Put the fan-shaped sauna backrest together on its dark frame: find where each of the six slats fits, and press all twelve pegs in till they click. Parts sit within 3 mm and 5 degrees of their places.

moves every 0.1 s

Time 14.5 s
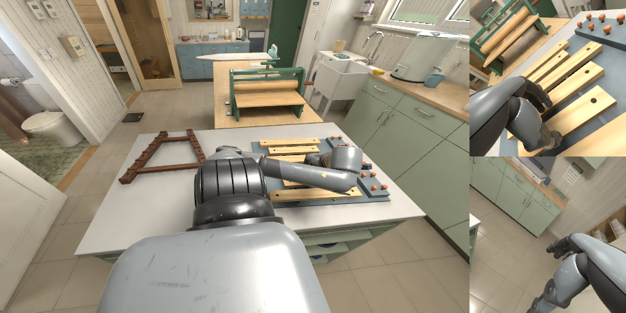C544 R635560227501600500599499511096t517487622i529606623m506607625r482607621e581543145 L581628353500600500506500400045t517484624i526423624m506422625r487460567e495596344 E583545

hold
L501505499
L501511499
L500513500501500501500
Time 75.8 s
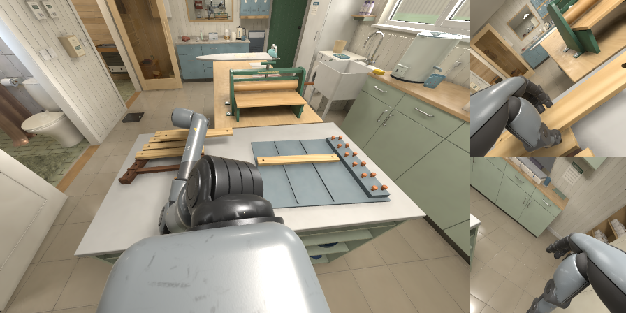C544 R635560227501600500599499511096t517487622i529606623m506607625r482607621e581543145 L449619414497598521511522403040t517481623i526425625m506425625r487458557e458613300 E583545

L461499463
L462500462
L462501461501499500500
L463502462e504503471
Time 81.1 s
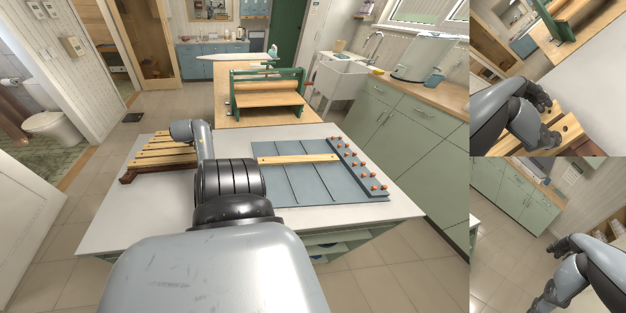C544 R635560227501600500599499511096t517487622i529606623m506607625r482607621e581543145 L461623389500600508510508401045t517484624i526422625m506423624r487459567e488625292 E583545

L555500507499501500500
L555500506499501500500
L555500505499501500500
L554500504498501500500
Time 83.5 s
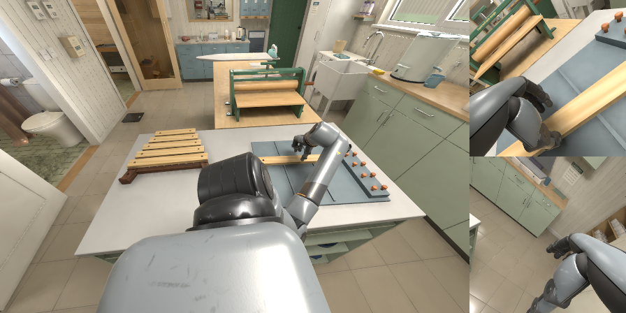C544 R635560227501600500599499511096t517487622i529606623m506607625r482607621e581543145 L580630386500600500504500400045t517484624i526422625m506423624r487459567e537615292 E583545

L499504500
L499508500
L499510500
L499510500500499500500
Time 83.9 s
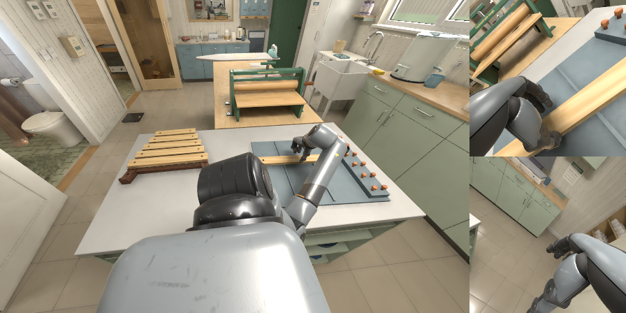C544 R635561227501600500599499511096t517487622i529606623m506607625r482607621e581543145 L579633386500600500504500400045t517484624i526422625m506423624r487459567e536616291 E583545

L500510500
L500509500
hold
hold
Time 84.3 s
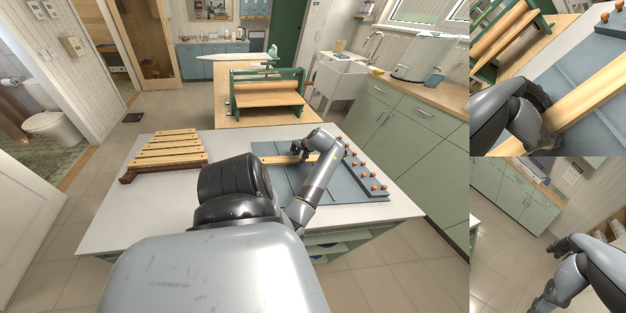C544 R635561227501600500599499511096t517487622i529606623m506607625r482607621e581543145 L579637386500600500505500400046t517485624i526422625m506423624r487459567e535617290 E583545

Lt500497500i500503500m500502500
Lt500495500i500505500m500505500
Lt500499500i499506500
Lt500499500i500501500m500499500
Lt501492499i500503499m500502499r500500499
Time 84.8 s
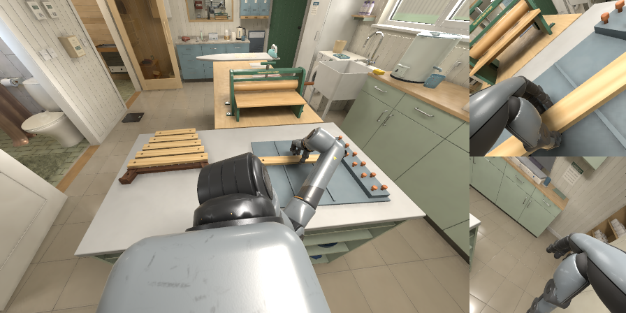C544 R635561227501600500599499511096t517487622i529606623m506607625r482607621e581543145 L579637386500600500505500400043t516484624i526425625m506425624r487459567e535617290 E583545

Lt501485498i500505499m500504499r500500497
Lt502481496i499508498m500508498
L500500500t501483497r500500497
Lt501483497i499510498m500509498r500500497
Lr500500497
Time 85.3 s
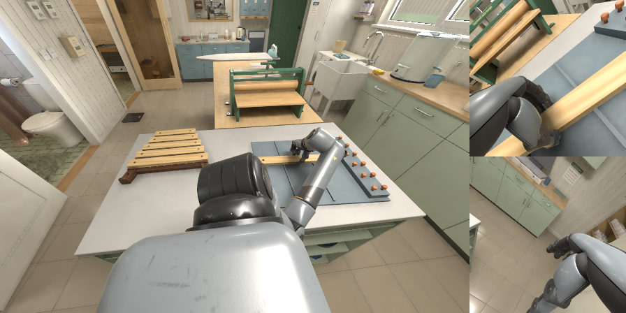C544 R635561227501600500599499511096t517487622i529606623m506607625r482607621e581543145 L579637386500600500505500400040t517481623i526425625m506425624r487459563e535617290 E583545

Lr500500497
L500498500r500500497
L500490499
L499479501r500499497
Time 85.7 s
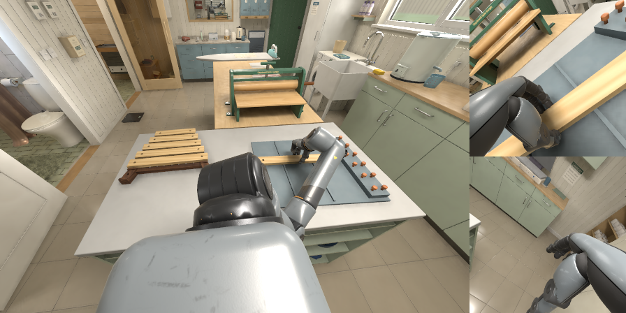C544 R635561227501600500599499511096t517487622i529606623m506607625r482607621e581543145 L579635386500600500505500400040t516482623i526425624m506425624r487459559e535616290 E583545

L493469509
L486465518
L477473529t502482497r500499499
L470484539501500500500
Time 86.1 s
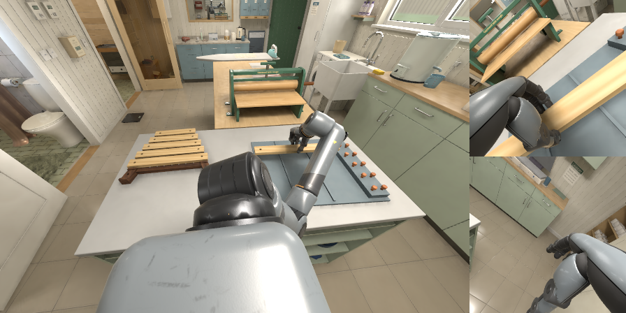C544 R635561227501600500599499511096t517487622i529606623m506607625r482607621e581543145 L573622394500600500505500400040t516482623i526426624m506425624r487458557e538614299 E583545

L466492543502499500500
L464497542502499500500
L463499541
L462499540502500500500
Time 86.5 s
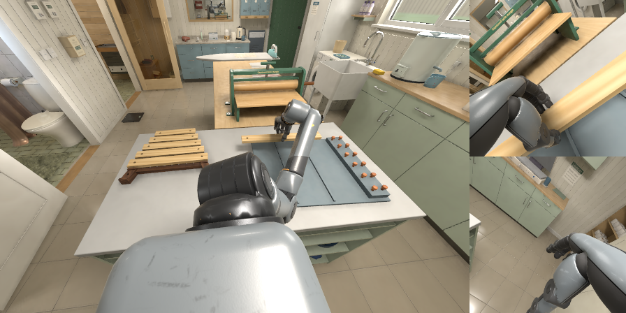C544 R635561227501600500599499511096t517487622i529606623m506607625r482607621e581543145 L558621413499600501506501400040t516482624i526426624m506425624r486458557e534611312 E583545

L460499538503500500500
L459499537503499500500
L457500536
L456500534502499500500
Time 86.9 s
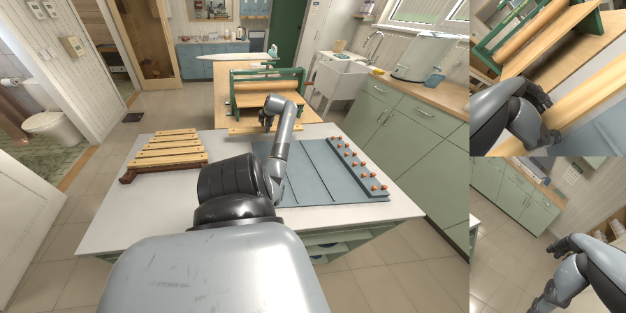C544 R635561227501600500599499511096t517487622i529606623m506607625r482607621e581543145 L540621429499600504506504400040t516482624i526426624m506425624r486458557e527609323 E583545

L454500531503499500500
L452499528503500500500
L450499523503500500500
L448500519503499500500
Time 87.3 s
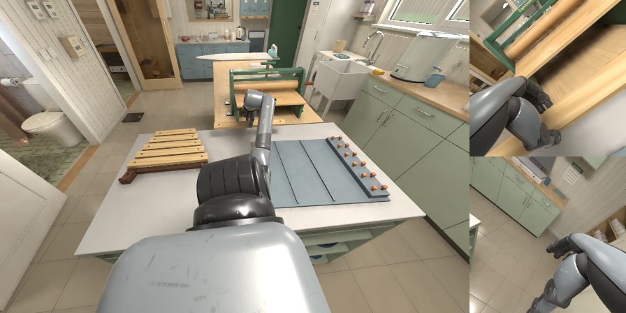C544 R635561227501600500599499511096t517487622i529606623m506607625r482607621e581543145 L519620442500600507507507400040t516482624i526426624m506425624r486458557e517606332 E583545

L447500514503499501500
L445499508503499501500
L445499501503499500500
L445499494503499500500
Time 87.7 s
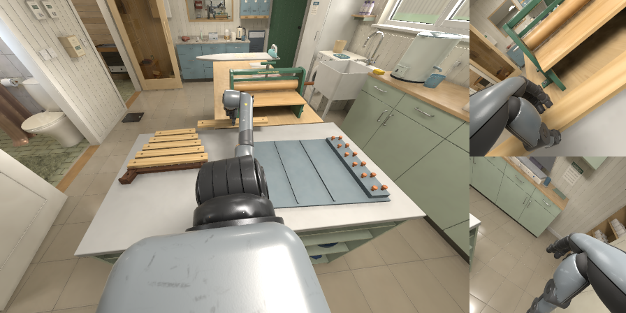C544 R635561227501600500599499511096t517487622i529606623m506607625r482607621e581543145 L495621447499599511508511401040t516482624i526426624m506425624r486458557e507606335 E583545

L446500486503499501500
L448500479502499501500
L451499474502499501500
L454499470502499500500
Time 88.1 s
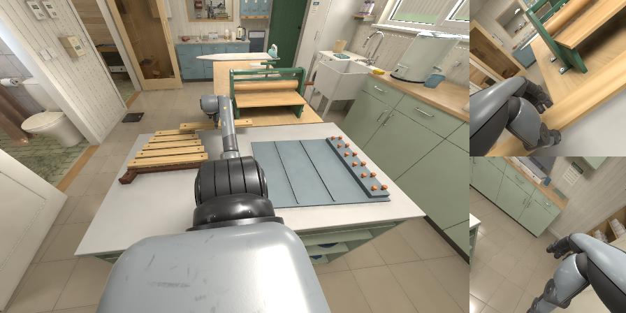C544 R635561227501600500599499511096t517487622i529606623m506607625r482607621e581543145 L472621439498599515509515402040t516482624i526426624m506425624r486458557e498611330 E583545

L456500465502499500500
L459500462
L462500459501499500500
L464499457502499500500
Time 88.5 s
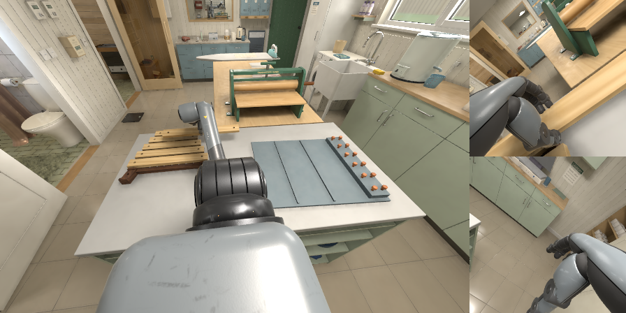C544 R635560227501600500599499511096t517487622i529606623m506607625r482607621e581543145 L454621423498598518511518402040t516482624i526426624m506426624r486458557e492617320 E583545

L466499456
L468500455501499501500
L470500454
L471500452500500500500e495508476
